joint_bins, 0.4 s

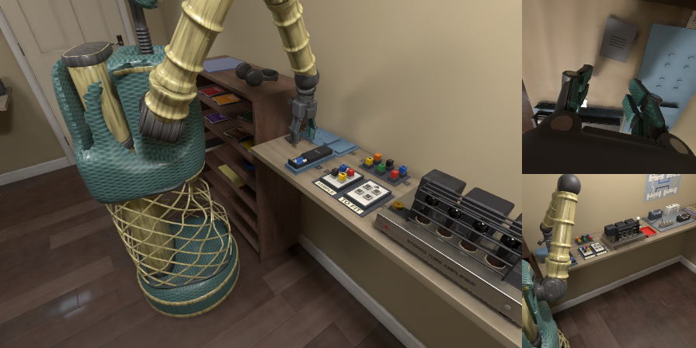R joints 153 17 18 127 -38 -38 -58, 578 -163 47, 0 1 -100, 99 17 0, 62. Torso joints 524. Base. Camera 176 -1065 548, 20 79 -58, 97 -26 -2

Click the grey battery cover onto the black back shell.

127 120 137 129 134 130 135 142 128 128 128 128
